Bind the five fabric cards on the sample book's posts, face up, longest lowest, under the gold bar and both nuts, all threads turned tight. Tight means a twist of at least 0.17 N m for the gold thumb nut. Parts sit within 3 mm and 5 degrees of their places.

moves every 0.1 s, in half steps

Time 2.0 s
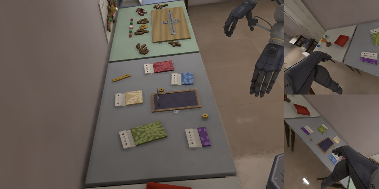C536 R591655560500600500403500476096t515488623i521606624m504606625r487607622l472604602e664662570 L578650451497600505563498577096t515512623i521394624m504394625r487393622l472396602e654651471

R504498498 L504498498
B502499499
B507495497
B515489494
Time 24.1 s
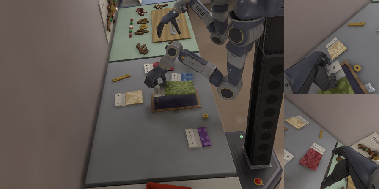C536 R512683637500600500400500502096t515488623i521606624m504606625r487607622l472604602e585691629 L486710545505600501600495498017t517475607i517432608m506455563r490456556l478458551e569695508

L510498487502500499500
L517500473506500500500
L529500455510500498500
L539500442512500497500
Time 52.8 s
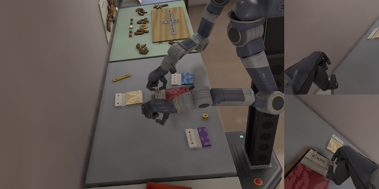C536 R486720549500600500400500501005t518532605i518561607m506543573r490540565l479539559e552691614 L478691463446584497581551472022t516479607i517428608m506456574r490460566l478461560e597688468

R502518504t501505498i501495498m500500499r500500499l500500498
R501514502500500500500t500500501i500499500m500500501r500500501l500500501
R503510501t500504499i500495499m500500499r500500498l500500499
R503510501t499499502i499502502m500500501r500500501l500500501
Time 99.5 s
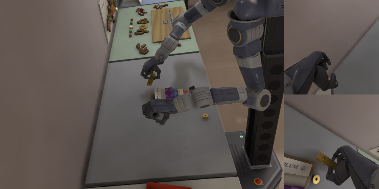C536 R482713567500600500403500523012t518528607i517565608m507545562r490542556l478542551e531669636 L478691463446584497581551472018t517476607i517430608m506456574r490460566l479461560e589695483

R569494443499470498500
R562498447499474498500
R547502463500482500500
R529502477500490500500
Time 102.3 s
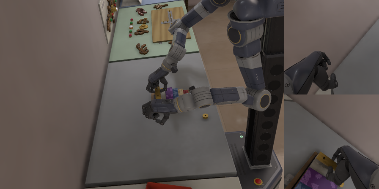C536 R486716540499600493400499497012t517528607i517565608m507545562r490542556l478542551e526671623 L478691463446584497581551472018t517476607i517430608m506456574r490460566l479461560e589695483

R503504501e496494502
hold
hold
hold
R502494499
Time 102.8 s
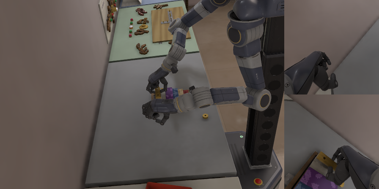C536 R486717541499600493400499497012t518528607i517565608m507545562r490542556l478542551e525671623 L478691463446584497581551472018t517476607i517430608m506456574r490460566l479461560e589695483

R502486499
R502482499
R503480501
R501480502
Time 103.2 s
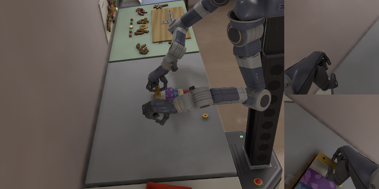C536 R487714540499600493400499497012t518528607i517565608m507545562r490542556l478542551e524670623 L478691463446584497581551472018t517476607i517430608m506456574r490460566l479461560e589695483

R501482502
hold
hold
R506500508502500499500
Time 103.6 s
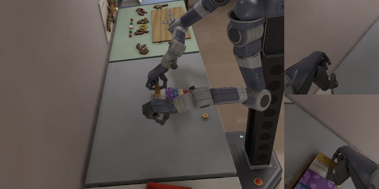C536 R486711540499600493400499497012t518528607i517565608m507545562r490542556l478542551e524669623 L478691463446584497581551472018t517476607i517430608m506456574r490460566l479461560e589695483

R514500518504502498500
R524502531504504498500
R531504541504504500500e516504528
R533504547506506500500e517502530
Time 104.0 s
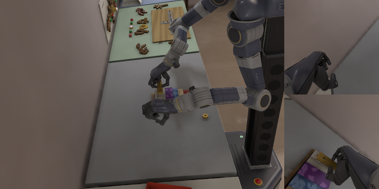C536 R491712546499600496400499499012t518528607i517565608m507545562r490542556l478542551e526670627 L478691462446584497581551472018t517476607i517430608m506456574r490460566l479461560e589695483

R532504545507506497500
R525504533506504498500
R518504521
R509502511502502499500
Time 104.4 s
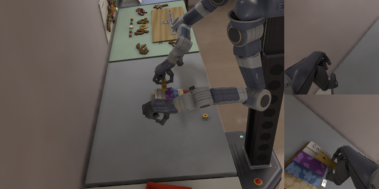C536 R496713554500600499400500502012t518528607i517565608m507545562r490542556l478542551e530671632 L478691463446584497581551472018t517476607i517430608m506456574r490460566l479461560e589695483

hold
hold
R502498499
R502498499
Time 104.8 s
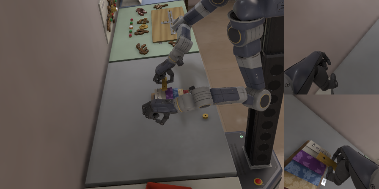C536 R496713554501600500400501503012t518528607i517565608m507545562r490542556l478542551e530671632 L478691463446584497581551472018t517476607i517430608m506456574r490460566l479461560e589695483

R498498494
R489500485500498500500
R479500472
R473500462500498500500
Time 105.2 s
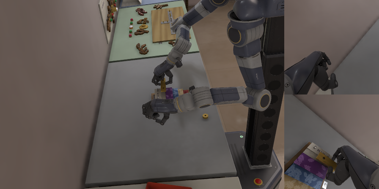C536 R494713551501600500400501502012t518528607i517565608m507545562r490542556l478542551e528671628 L478691463446584497581551472018t517476607i517430608m506456574r490460566l479461560e589695483

R468500455500496500500e470490460
R471502456e471488462
R478500468
R488498481
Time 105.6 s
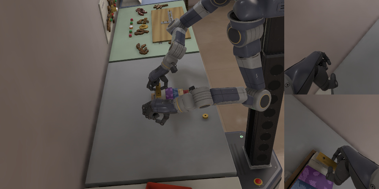C536 R487714542501600500400501501012t518528607i517565608m507545562r490542556l478542551e522669620 L478691462446584497581551472018t517476607i517430608m506456574r490460566l479461560e589695483

R494498492
R499500498499498503500
Rt499511495i502489494r500501500
R503498503
